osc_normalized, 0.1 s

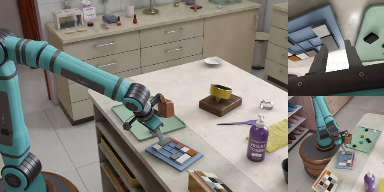R 448 -488 54, 42 -5 -91, 11 99 0, 35. Camera -371 -1311 849, 60 65 -47, 73 -69 -3

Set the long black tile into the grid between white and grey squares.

[0.090, 0.084, 0.017, 0.001, -0.001, -0.112, 0.37]
